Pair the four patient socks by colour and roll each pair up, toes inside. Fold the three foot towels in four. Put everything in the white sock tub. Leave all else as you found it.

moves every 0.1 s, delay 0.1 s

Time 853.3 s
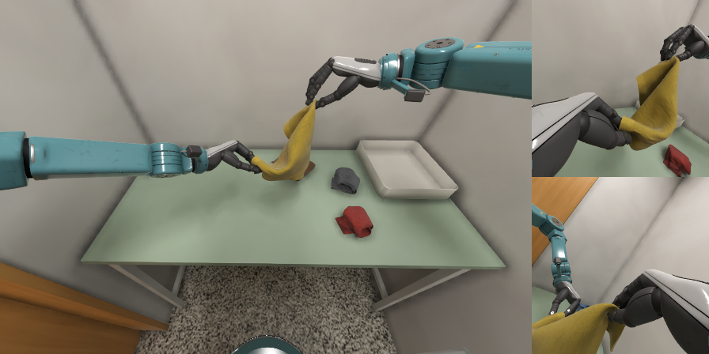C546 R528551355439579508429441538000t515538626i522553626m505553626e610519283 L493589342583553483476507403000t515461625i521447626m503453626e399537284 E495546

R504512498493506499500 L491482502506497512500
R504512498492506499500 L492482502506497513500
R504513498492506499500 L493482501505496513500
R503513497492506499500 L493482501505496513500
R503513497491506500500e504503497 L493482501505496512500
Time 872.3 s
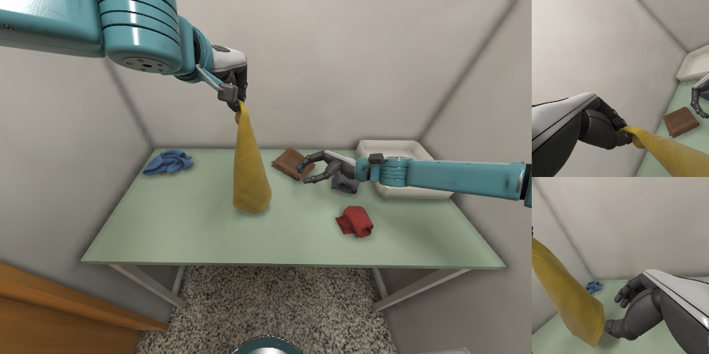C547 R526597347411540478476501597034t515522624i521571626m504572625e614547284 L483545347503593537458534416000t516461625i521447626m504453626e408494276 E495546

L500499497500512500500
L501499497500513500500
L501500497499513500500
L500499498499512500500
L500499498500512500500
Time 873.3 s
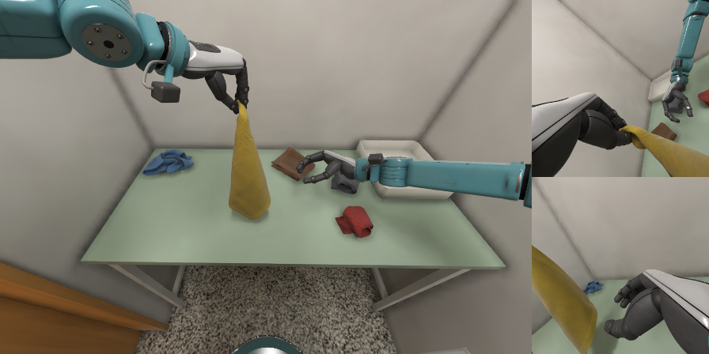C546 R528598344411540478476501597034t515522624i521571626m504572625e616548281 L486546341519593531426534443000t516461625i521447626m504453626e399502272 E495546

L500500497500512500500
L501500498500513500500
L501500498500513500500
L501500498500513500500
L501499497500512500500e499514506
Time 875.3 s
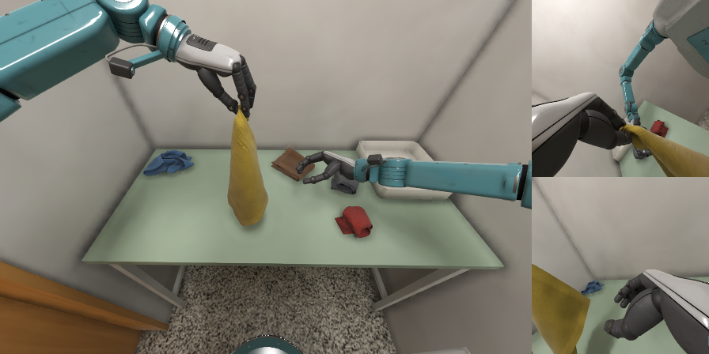C546 R528599344411540478476501597034t515522624i521571626m504572625e615549281 L489546335536593505409534523000t516461625i521447626m504452626e407528288 E495546

L501499498500511500500
L501499498500510500500
L501500499500508501500
L501500500500505501500
L501500500500503500500
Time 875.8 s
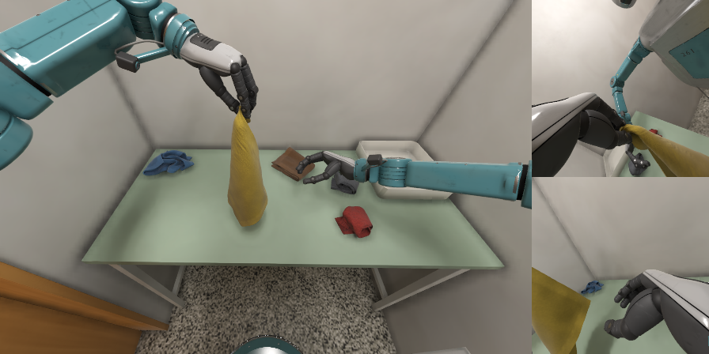C546 R528599344411540478476501597034t515522624i521571626m504572625e615549281 L489545334536593499414534538000t516461625i521447626m505452626e415528291 E495546

hold
hold
hold
hold
hold
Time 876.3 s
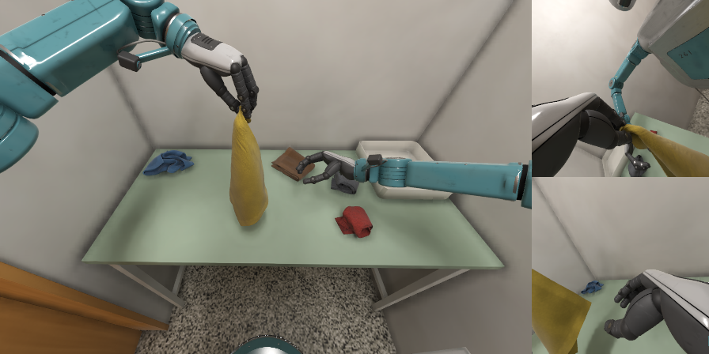C546 R528599344411540478476501597034t515522624i521571626m504572625e615549281 L490545334536593498415534540000t516461625i521447626m505452626e416529291 E495546

hold
hold
hold
hold
hold
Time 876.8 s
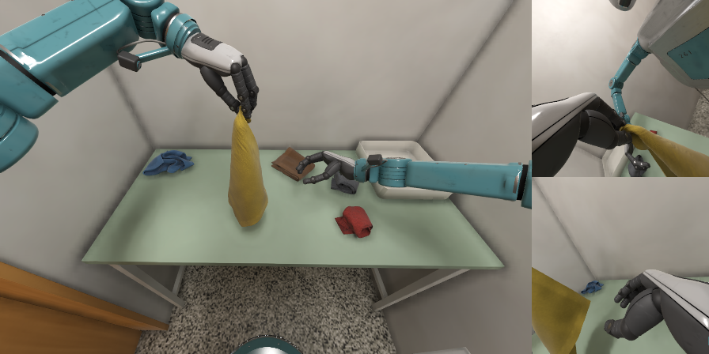C546 R528599344411540478476501597034t515522624i521571626m504572625e615549281 L490545334536593498415534540000t516461625i521447626m505452626e416529291 E495546

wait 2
R499503500500500502500 L500498500
R497507499500501504500 L499496500
R496512498499502506500 L500494500499500499500
R495515498498502508500 L500493500
R494518497498502510500 L500491500e503501501
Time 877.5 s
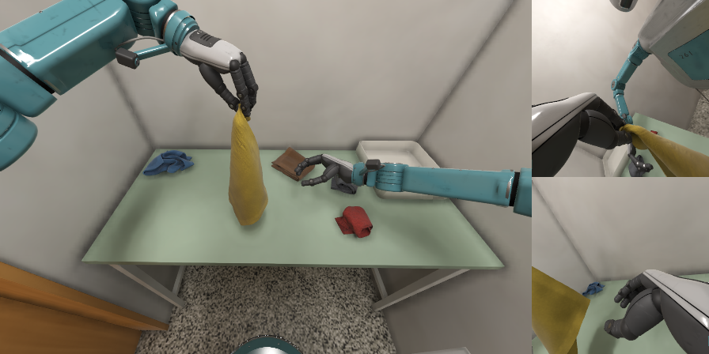C546 R526602344409536479477500597034t515522624i521571626m504572625e615553281 L489544334537593498415535540000t516461625i521447626m505452626e417528291 E495546

R493520497498503512500 L500490500500500499500e503501502
R492521497498504512500 L500490500e503501501
R493520497498504512500 L500489500500500499500e504499501
R493519496498503511500 L499491500499500499500
R494518497498503510500 L499493500
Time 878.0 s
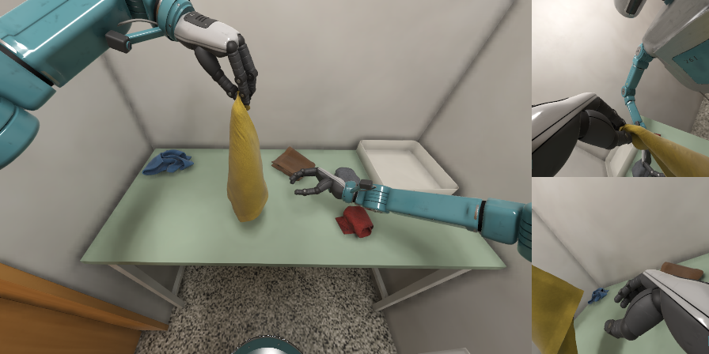C547 R521608345403516482482500598034t515522624i521571626m504572625e610567282 L488536337538592498415536539000t516461625i521447626m505452626e417526294 E495546

R495514499499502507500 L500494500
R497509499499502505500 L501495500500500499500
R498504499
hold
hold
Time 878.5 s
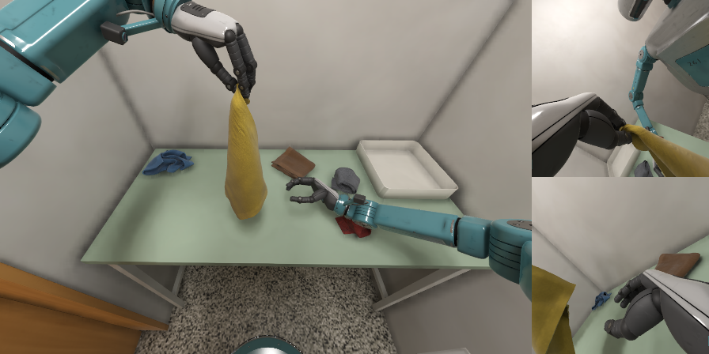C546 R520616341401504486486500599034t515522624i521571626m504572625e607577277 L490535334540592497416538539000t516461625i521447626m505452626e419526292 E495546

hold
hold
hold
hold
hold
hold
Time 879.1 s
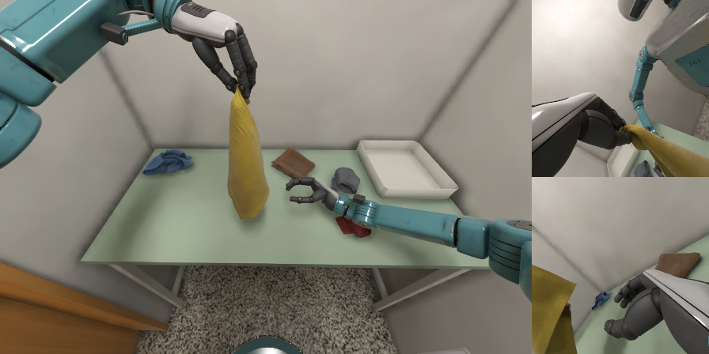C547 R518615345401504486486500599034t515522624i521571626m504572625e605576281 L488534337540592497416538539000t516461625i521447626m505452626e418525295 E495546

hold
hold
hold
hold
hold
R500498501500498500500 L500500499500502500500
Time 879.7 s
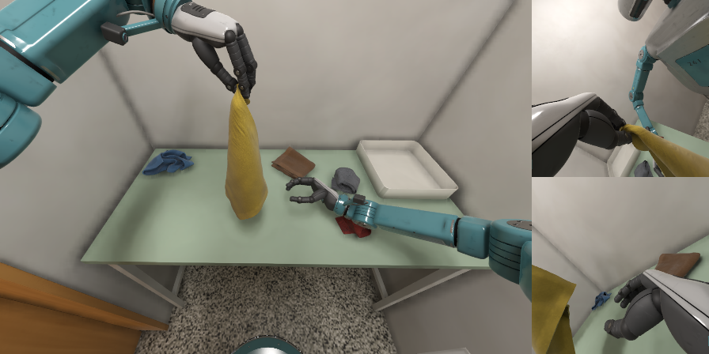C547 R518615345401504486486500599034t515522624i521571626m504572625e605576281 L488534337540592497416538539000t516461625i521447626m505452626e418525295 E495546

R500496501500496499500 L500500497500504500500
R500492502501494498500 L500501495500506500500
R500490502501492498500 L499501494500508500500
R499488503501491497500 L500501493500509500500
R498487503500490497500 L501501492500510500500
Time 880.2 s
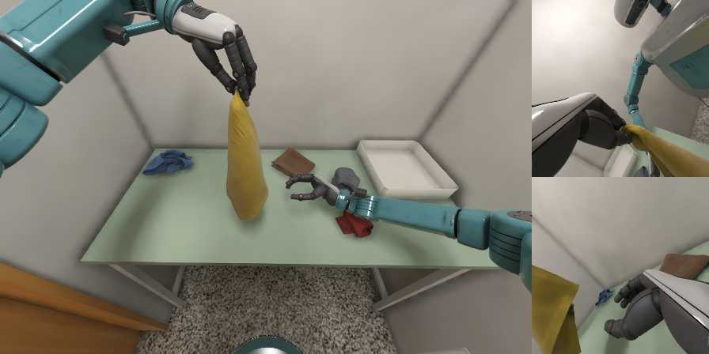C547 R519612345403506478478499597034t515522624i521571626m504572625e605572284 L488534335539592494419538545000t516461625i521447626m505452626e420525295 E495546

R499486503500490497500 L500501492500510501500
R498486502501489497500 L500501492500510501500
R498487502501489497500 L500501493500510500500
R498487502501490498500 L500501493500510500500
R497487501501490498500 L500502493500509500500
